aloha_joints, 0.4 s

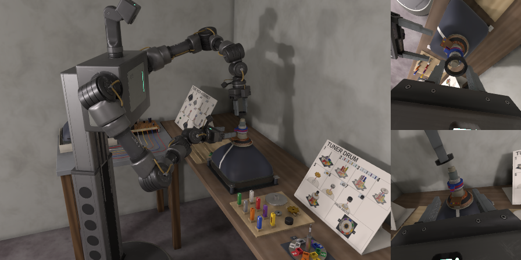R joints 29 2 -75 99 28 -35 -162, 508 174 1015, 73 66 -14, 67 -74 0, 76. L joints 110 35 -112 99 -69 12 115, 567 247 1095, 11 -10 -99, 65 76 -1, 50. Torso joints 829. Base. Camera 599 -1378 1650, -15 92 -37, 99 15 -1
[1.929, 0.602, -1.959, 1.733, -1.207, 0.207, 1.999, 0.45, 0.498, 0.042, -1.305, 1.736, 0.481, -0.609, -2.824, 0.69, 0.829, 0.000, 0.000, 0.000]

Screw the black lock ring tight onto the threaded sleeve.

[1.926, 0.583, -1.975, 1.717, -1.178, 0.201, 2.009, 0.40, 0.497, 0.042, -1.306, 1.733, 0.481, -0.606, -2.823, 0.69, 0.830, 0.000, 0.000, 0.000]
